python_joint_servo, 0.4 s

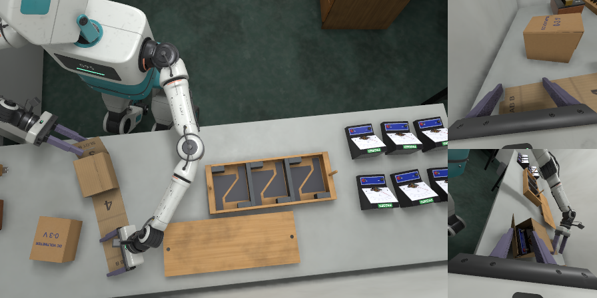R joints 84 60 -91 128 -69 27 -74, 381 -2 104, 12 88 -45, 77 20 60, 50. L joints 81 34 -87 46 -52 50 -64, 727 190 22, 45 -63 -63, -83 -55 -5, 110. Torso joints 235. Base. Camera 540 563 1227, -24 -6 -97, -26 97 0
right.servo_j([1.462, 1.049, -1.589, 2.235, -1.198, 0.478, -1.289])
right.gripper.move(0.050)
left.servo_j([1.416, 0.592, -1.514, 0.811, -0.905, 0.869, -1.112])
left.gripper.move(0.110)
torso.move(0.235)
base.move(0.000, 0.000, 0.000)

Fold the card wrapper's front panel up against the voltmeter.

right.servo_j([1.543, 1.049, -1.745, 2.301, -1.841, 0.280, -0.550])
left.servo_j([1.406, 0.587, -1.506, 0.807, -0.931, 0.868, -1.111])
